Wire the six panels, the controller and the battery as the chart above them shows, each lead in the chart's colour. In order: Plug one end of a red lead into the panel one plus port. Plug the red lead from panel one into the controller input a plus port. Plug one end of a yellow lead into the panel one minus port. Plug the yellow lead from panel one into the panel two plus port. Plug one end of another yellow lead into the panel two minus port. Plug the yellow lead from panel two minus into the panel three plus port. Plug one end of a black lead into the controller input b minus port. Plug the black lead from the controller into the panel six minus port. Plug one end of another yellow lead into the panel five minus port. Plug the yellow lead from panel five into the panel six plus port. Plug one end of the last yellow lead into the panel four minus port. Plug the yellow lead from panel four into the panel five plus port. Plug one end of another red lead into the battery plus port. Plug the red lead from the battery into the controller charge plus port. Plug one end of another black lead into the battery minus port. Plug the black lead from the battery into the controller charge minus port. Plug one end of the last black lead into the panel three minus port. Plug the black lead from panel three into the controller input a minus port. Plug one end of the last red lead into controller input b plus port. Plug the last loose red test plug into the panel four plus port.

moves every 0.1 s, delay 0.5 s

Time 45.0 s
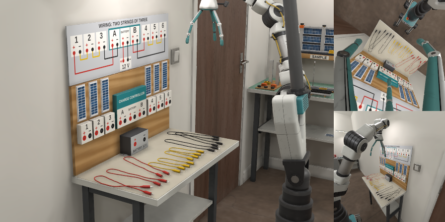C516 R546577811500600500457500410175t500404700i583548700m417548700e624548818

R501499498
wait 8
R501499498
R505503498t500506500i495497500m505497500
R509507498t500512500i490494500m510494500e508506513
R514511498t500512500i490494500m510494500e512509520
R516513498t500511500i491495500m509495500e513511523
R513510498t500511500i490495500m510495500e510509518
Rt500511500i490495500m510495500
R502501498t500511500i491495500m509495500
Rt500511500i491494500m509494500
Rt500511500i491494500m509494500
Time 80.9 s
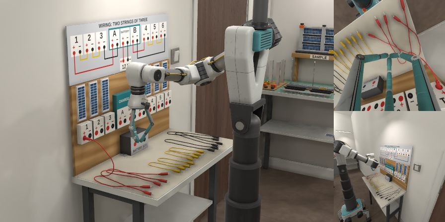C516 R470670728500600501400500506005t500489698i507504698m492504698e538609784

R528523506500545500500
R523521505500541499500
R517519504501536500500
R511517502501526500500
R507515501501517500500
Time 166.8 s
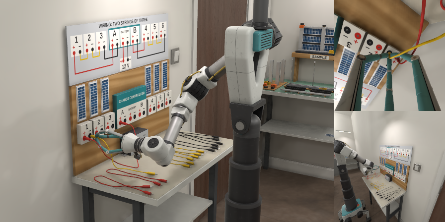C516 R426668732415503553447500415005t500491700i508505700m493504700e529620759

Rt500509497i487492495m511494496
R497497500t500511497i485491494m512493495
R496497502t500512496i484490493m513492494
R494498503i482489492m514492493
R493498505t500513495i481488492m516491493
R492499507t500514494i480488491m517490492
R491498509t500515494i479487490m518490492
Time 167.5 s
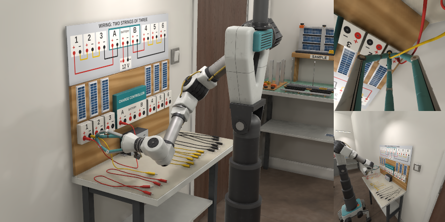C516 R425668732415503552448500415002t500492699i507505699m495503699e529620759

R490499510t500516493i477486489m519489491
R489499511
R490499511
R489499513
hold
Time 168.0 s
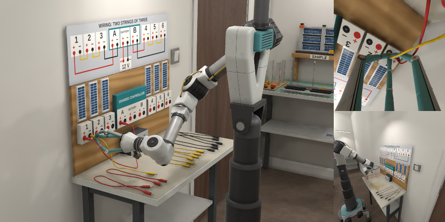C516 R425668732415503552448500415001t500493698i507505699m496502698e529620759

hold
hold
R494500506
R499501500
R501501498
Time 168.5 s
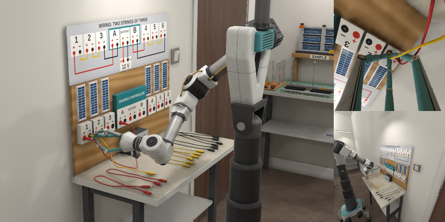C516 R424668733414503551449500414001t500493698i507505699m496502697e529620760

R503501497t500516494
R504500497t500510496i485489493m513492494
R505500496t500499500i498497498m500500499
R507499495t500492501i507502500m491505501
R509497493499500499500t500490502i508503501m490506502
R512491492496500493500t500491502i508503501m491506502e500492512
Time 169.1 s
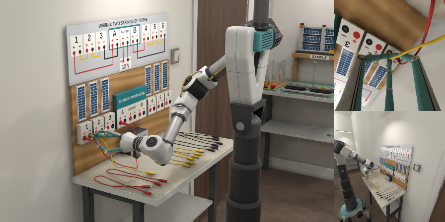C516 R424668733415503552448500415001t500493698i506505699m496503698e529620759

R513485493491500486500t500497501i504502501m497502501e500485523
R517479493486500476500i501500500e502478534
R521476493481500469500e505476537
R525476493478500464500i499499500e506476536
R527480494477502464500e505479528
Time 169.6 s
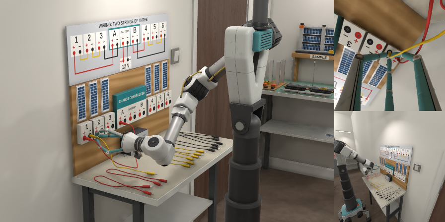C516 R426668732415504552448500415017t500484699i513508699m487507699e529621760

R525485495477510467500i499500500e498489509
R522490495478520471500e491499490
R520496496479528474500e488507478
R519499497478532477500e490511475
R519502500477533480500e493506484
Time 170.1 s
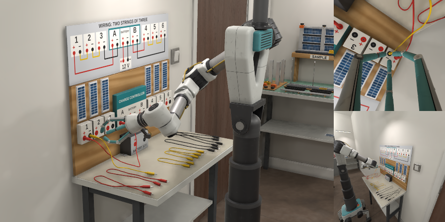C516 R435663729426549546447500415020t500483700i515508700m486508700e531612772

R519503503476534484500e495495499
R519505505476535487500e499485515
R520505507475535490500t500504500i497498500m503498500e505480527
R520507508474536492500t500505498i495497498m505497498e514480536
R522508508475536495500t500510497i488493496m512493496e522484540
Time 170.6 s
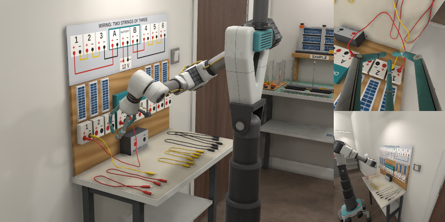C516 R448663728472588538419500441020t500483700i514508700m486508700e528612768

R523510506482539498500t500501500i499500500m501500500e526496532
R525512504490542500500e527510519
R526514502497544500500i505503502m495503502e526520508
R525515502500545500500
R524516502500545500500
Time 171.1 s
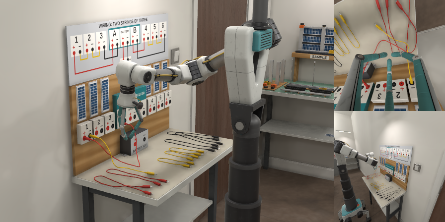C516 R457666729498599512401500484012t500487699i510506699m490506699e529607776

R523516503500545500500
R523517503500544500500e526522500
R521517503501544500500e522512506
R520518503501545500500e521510506
R519518503500545500500e522514502
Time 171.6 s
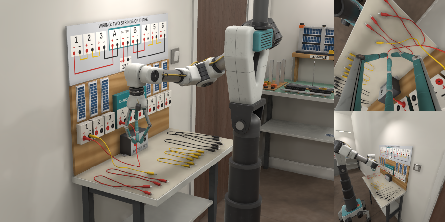C516 R469673731501600500414501551012t500488699i511506699m489506699e542613784

R517518503500545500500e524520496
R515518502500544500500e524522492
R512517501500541500500e521521490
R510516501500535500500e518518490
R507515500500526500500e514513492
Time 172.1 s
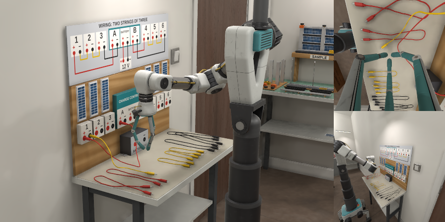C516 R477680733501600500458500591012t500488699i511506699m489506699e550619785

R505513500501517500500
hold
hold
R500500499500501500500
hold
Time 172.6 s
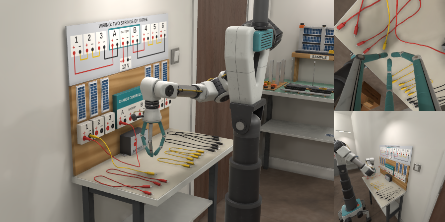C516 R483687734500600499517501599012t500488699i511506699m489506699e559627782

hold
hold
R496504495501493500500
R492510491501487500500
R488515488501482500500
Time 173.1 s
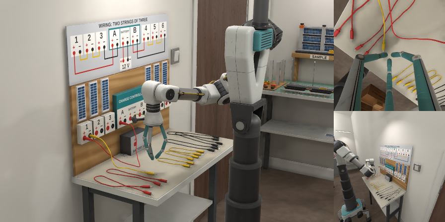C516 R483690734500600499528501596012t500488699i511506699m489506699e562630780

R487516487500481500500
R488516487500480500500
R488515487500481501500
R490515489500483501500
R493515492500487501500
R496514495
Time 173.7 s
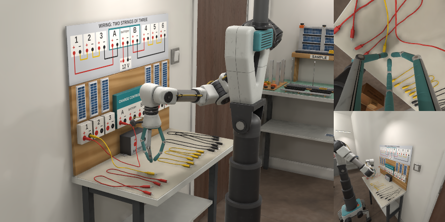C516 R481693732500600500516500599012t500488699i511506699m489506699e559629779

R499512497
R500511498
R501509498
R500509499e500500501
R500509499
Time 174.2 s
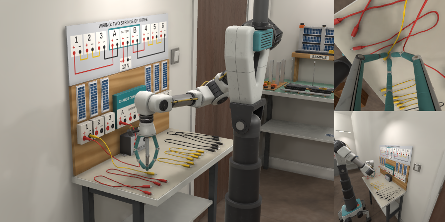C516 R476701728500600500489500599012t500488699i511506699m489506699e554629776

hold
R501503499i498499500m502498500
R501501499i496498500m503497500
R501500499
Ri496498500m504497500
